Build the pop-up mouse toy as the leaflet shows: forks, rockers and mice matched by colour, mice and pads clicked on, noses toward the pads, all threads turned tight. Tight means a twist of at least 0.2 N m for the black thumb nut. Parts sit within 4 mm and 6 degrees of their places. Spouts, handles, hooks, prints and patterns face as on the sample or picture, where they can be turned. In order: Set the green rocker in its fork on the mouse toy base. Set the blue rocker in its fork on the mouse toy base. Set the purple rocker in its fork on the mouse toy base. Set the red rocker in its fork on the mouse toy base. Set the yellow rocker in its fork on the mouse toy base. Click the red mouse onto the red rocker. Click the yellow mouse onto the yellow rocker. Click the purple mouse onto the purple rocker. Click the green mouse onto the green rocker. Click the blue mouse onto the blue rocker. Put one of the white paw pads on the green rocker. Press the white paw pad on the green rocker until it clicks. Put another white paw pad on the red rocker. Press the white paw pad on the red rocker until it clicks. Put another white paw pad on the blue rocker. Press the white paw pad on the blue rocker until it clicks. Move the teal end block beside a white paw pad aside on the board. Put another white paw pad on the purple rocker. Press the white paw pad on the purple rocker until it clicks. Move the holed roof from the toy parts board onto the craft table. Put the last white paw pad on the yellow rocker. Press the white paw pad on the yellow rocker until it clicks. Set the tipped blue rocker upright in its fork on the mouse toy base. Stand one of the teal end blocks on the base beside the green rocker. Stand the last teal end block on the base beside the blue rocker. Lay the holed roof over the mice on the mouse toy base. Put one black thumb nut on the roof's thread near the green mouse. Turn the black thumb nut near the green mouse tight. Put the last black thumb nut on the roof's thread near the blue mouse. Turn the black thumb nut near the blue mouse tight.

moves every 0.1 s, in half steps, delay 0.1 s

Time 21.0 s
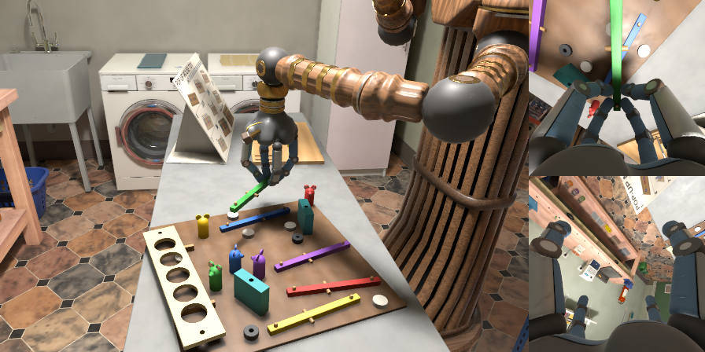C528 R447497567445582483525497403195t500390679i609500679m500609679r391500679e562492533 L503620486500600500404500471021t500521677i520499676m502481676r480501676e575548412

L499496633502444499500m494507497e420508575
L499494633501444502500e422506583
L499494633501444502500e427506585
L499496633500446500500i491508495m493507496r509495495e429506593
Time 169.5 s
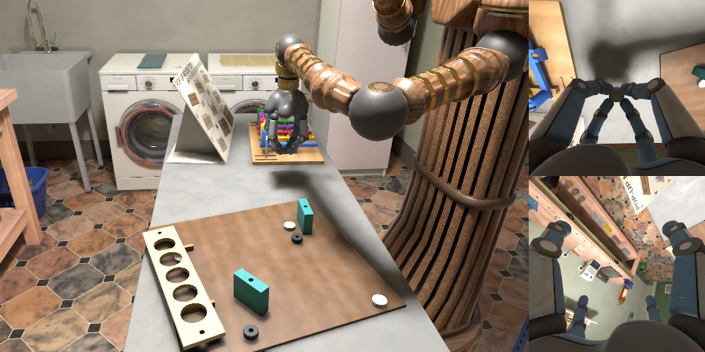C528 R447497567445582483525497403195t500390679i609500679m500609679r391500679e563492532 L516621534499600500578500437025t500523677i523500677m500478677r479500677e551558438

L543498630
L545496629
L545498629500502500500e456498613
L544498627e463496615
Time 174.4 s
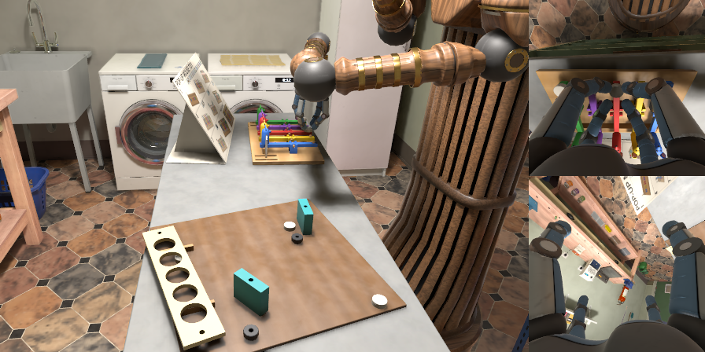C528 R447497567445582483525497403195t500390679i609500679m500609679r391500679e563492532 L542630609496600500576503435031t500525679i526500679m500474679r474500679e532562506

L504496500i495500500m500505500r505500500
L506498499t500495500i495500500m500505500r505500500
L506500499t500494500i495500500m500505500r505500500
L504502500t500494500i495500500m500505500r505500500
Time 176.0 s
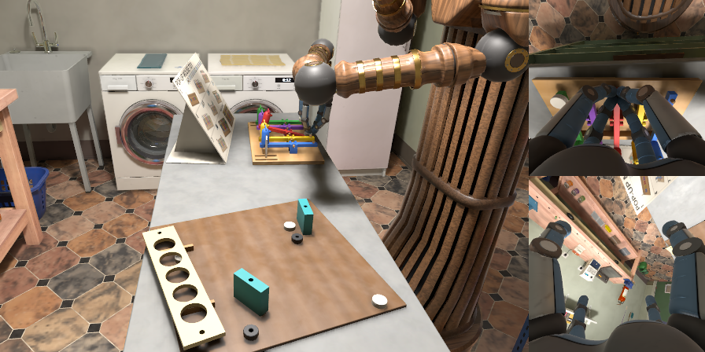C528 R447496567445582483525497403195t500390679i609500679m500609679r391500679e563492532 L545635609495600501576504435004t500512679i513500680m500489678r488501678e532565507

hold
Lm499498502
hold
Lr499498502
L504522500m498497502
L504508500
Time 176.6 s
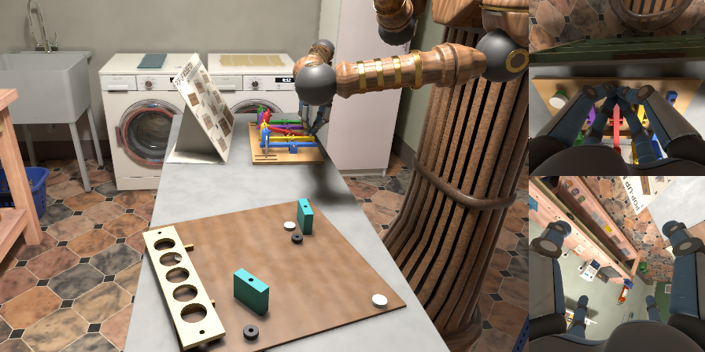C528 R447497567445582483525497403195t500390679i609500679m500609679r391500679e562492532 L544635609494600501576505435003t500513679i514501680m501489678r489501678e532565507

L502494499m497497502
L493480499r499499502
L488466499m499500500r500499501
L494456496m500502499r501500499e495472489
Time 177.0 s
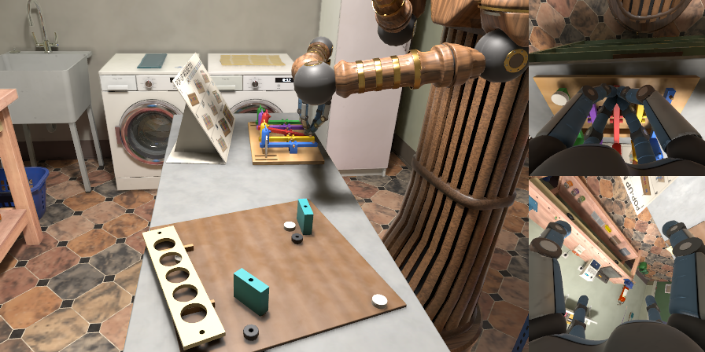C528 R447497567445582483525497403195t500390679i609500679m500609679r391500679e562492533 L544633609496600500576503435007t500513679i513500680m499486680r487499680e532565507

L500454487t500503499i502500499m501498498r497501498
L501454473t500509499i508500499m501492499r492501498
L501462455t500515500i514500499m500487499r486500499
L499480436t500515500i516500500m500485500r484500500
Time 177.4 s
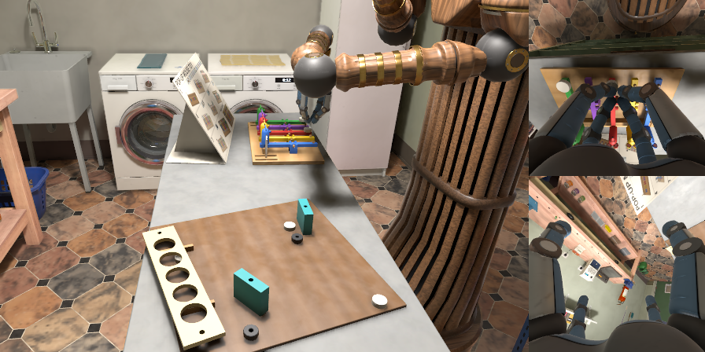C528 R447496567445582483525497403195t500390679i609500679m500609679r391500679e563492532 L543623605496600500576504435015t500518678i516500678m500483678r484500678e531559503

L498496417e505498416
L498500397e512504393
L497498382e520504378
L497500371499498498500e531504368
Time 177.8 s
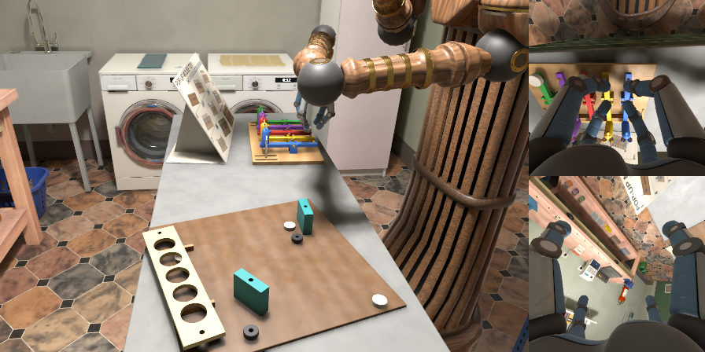C528 R447497567445582483525497403195t500390679i609500679m500609679r391500679e563492533 L542621588495600501576504435039t500530678i530500679m500471678r470500679e532559485

L496500365e543504365
L498500364e554506362
L498500364e565502366
L496500365496500497500e574500370
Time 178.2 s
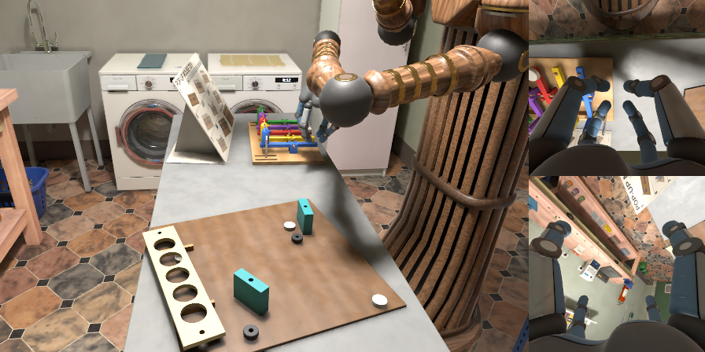C528 R447497567445582483525497403195t500390679i609500679m500609679r391500679e563492532 L540621555496600501577504436040t500530678i530500679m500470678r469500679e542560455

L499500366e584500374
L501500365e596498380
L503500366497498499500e604492387
L505500365e615494393
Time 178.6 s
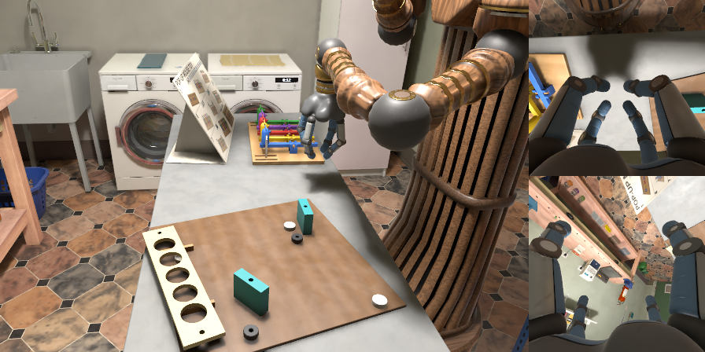C528 R447496567445582483525497403195t500390679i609500679m500609679r391500679e563492532 L540621524497600501577503436041t500530678i530500679m500470678r469500679e561560426

L508498366498498496500e621498405
L510498367e626496416
L513500368e628492429
L518500368e629490441
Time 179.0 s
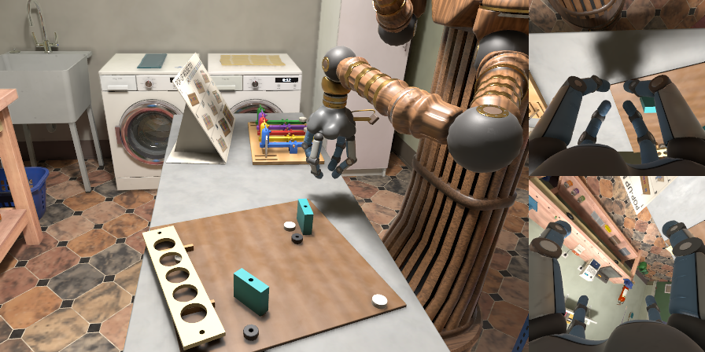C528 R447497567445582483525497403195t500390679i609500679m500609679r391500679e563492533 L542621494498600501577502437041t500530678i530500679m500470678r469500679e588559404

L519498367e632490451
L520498369497498499500e626492463
L523498370e621494474
L525498369e614492484
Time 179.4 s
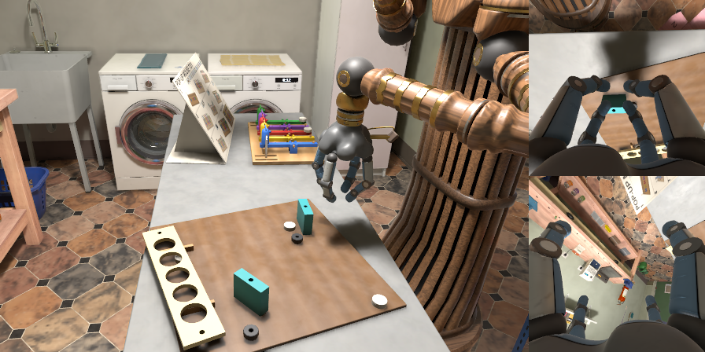C528 R447496567445582483525497403195t500390679i609500679m500609679r391500679e562492533 L546621464498600501578502437041t500530678i530500679m500470678r469500679e619557393

L525498369e606488490
L527498370497500499500e593488496
L525498371e584492500
L525498375497498499500e572492504
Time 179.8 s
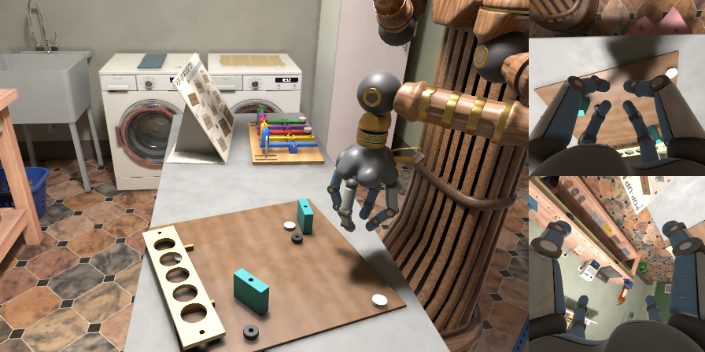C528 R447497567445582483525497403195t500390679i609500679m500609679r391500679e562492533 L551621438499600501578501437041t500530678i530500679m500470678r469500679e644555390

L524498387e555492505
L520502402e542498505
L515514420e529506504
L511542439e513520505
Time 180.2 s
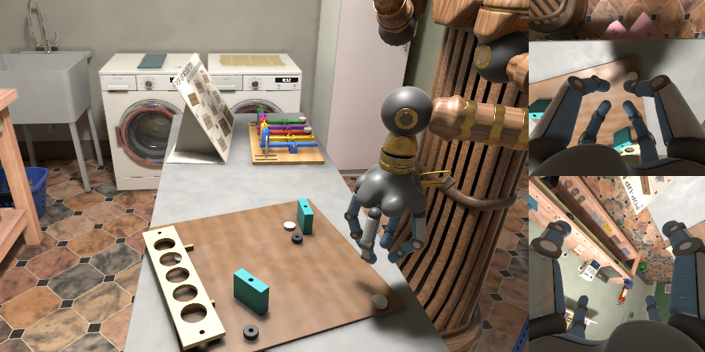C528 R447497567445582483525497403195t500390679i609500679m500609679r391500679e562492533 L557622410499600501578501437041t500530678i530500679m500470678r469500679e659554391

L507562459
L506560480
L503544492
L502522499
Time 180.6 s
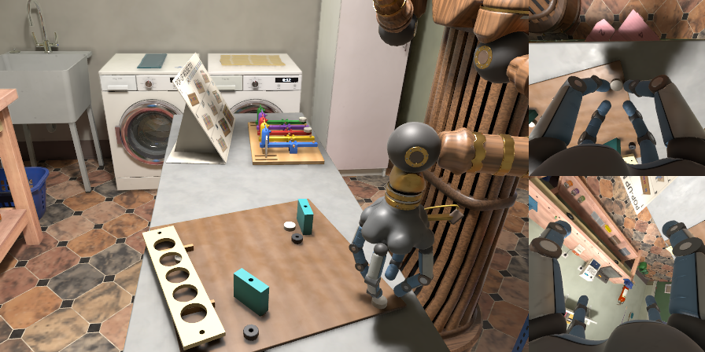C528 R447497567445582483525497403195t500390679i609500679m500609679r391500679e562492533 L558635401500600501578501437041t500530678i530500679m500470678r469500679e662560392

hold
hold
hold
hold
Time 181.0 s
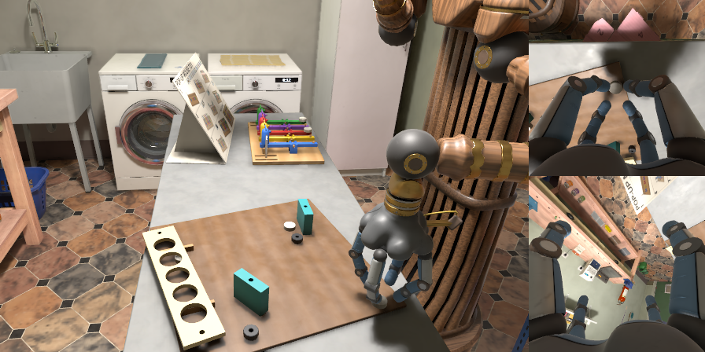C528 R447497567445582483525497403195t500390679i609500679m500609679r391500679e562492533 L558636401499600500578500438041t500530678i530500679m500470678r469500679e663561392

hold
L501496506
hold
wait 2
L501506502
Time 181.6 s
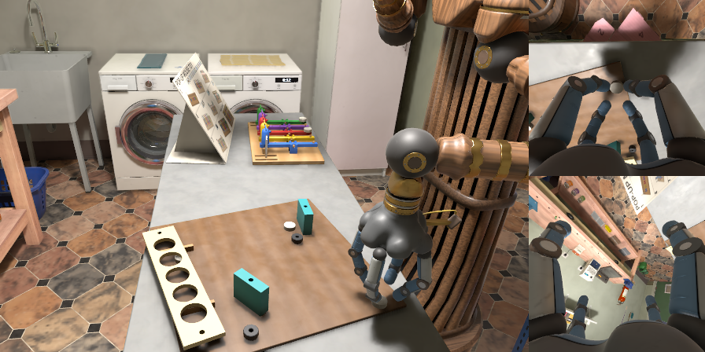C528 R447497567445582483525497403195t500390679i609500679m500609679r391500679e562492533 L558636401499600500578500437041t500530678i530500679m500470678r469500679e662561392

L501514502
L502526504
L500534504t500498500i498500500m500502500r502500500
L500530504499500498500t500496500i495500500m500504500r505500500e489512501
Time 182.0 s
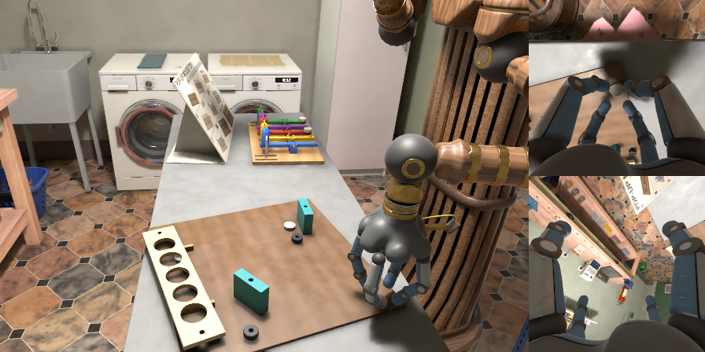C528 R447497567445582483525497403195t500390679i609500679m500609679r391500679e562492533 L558640401500600500578500438041t500530678i530500679m500470678r469500679e662563393

L502518504
L503506501500500500500t500501500i499500500m500501500r501500500
L503504501t500497499i495500498m500505498r505500498
Lt500494497i491500496m500509496r509500496
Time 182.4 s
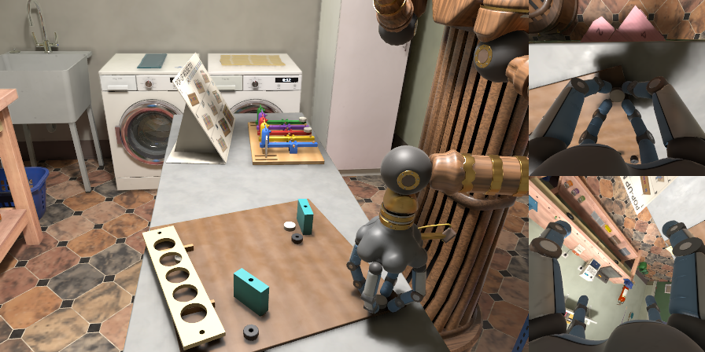C528 R447497567445582483525497403195t500390679i609500679m500609679r391500679e562492533 L558644402500600500578500438034t500527678i526500679m500473678r473500679e661565393

Lt500491497i489500495m500511495r511500495
hold
hold
Lm500505498
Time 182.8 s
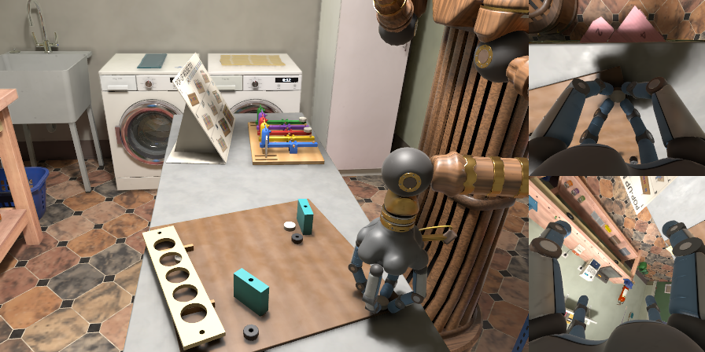C528 R447497566445582483525497403195t500390679i609500679m500609679r391500679e562492533 L558645401500600500578500438027t500525678i522500677m500479676r478500676e662565393

hold
Lt500494497
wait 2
L501476506
L500448509
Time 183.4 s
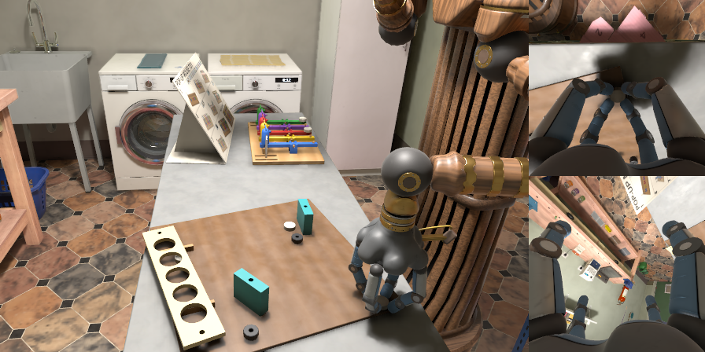C528 R447497567445582483525497403195t500390679i609500679m500609679r391500679e562492533 L558645401500600500578500438026t500525678i522500677m500479676r478500676e662565393

L497416517m500506497
L494402529e489450490
L492418548e478454491
L488444563
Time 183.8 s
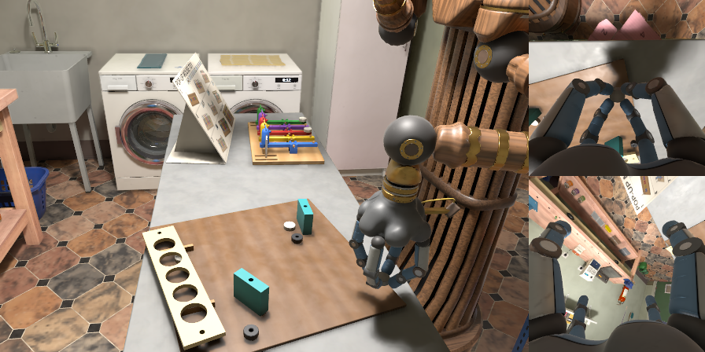C528 R447497567445582483525497403195t500390679i609500679m500609679r391500679e562492533 L557629405500600500578500438025t500524677i522500677m500479677r478500676e661557392

L483470581
L478490599
L477498615e431506495
L475498625e419502496
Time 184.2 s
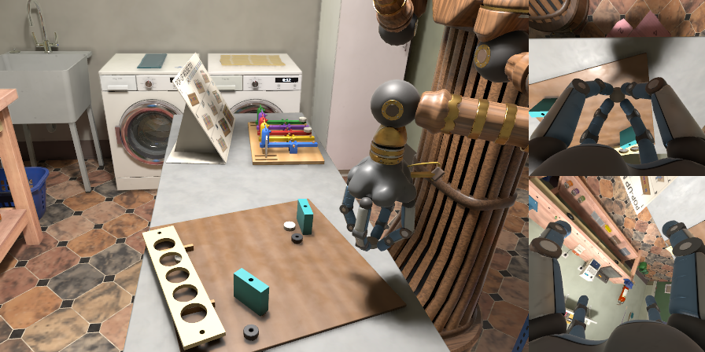C528 R447497567445582483525497403195t500390679i609500679m500609679r391500679e562492533 L553621422500600500578500438025t500524677i522500677m500479677r478500676e652554390

L475498626e411508500
L476498628e401508505
L477498630502502499500
L479496629
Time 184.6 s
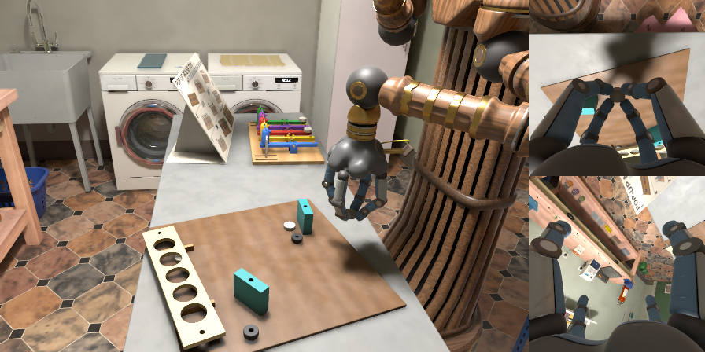C528 R447497567445582483525497403195t500390679i609500679m500609679r391500679e562492533 L548621446500600499578499438025t500524677i522500677m500479677r478500676e632555390

L481496628501502502500
L485498628e382510536
L487498628e381504543
L490498629e381506552
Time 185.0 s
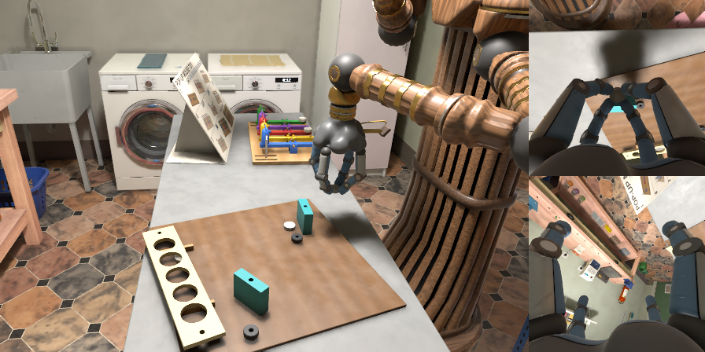C528 R447497567445582483525497403195t500390679i609500679m500609679r391500679e562492533 L543621478500600499577499437025t500524677i522500677m500479677r478500676e606556396

L492498630e381512562
L495496631502502499500e382510573
L498496631e387506580
L500498631e392506590
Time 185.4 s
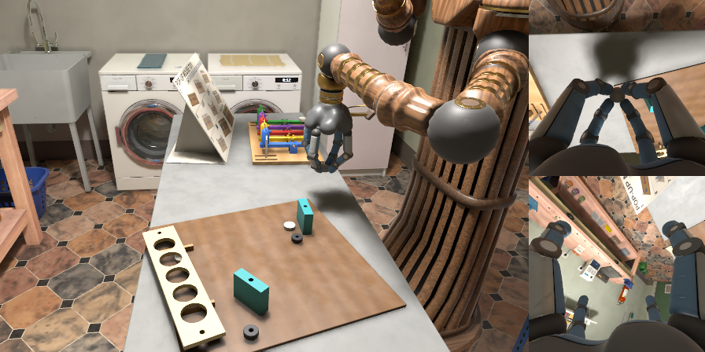C528 R447497567445582483525497403195t500390679i609500679m500609679r391500679e562492533 L541621506500600499577499436025t500524677i522500677m500479677r478500676e578557411

L501498630e400508598
L504498631503502501500e409506602
L508498629
L508498629
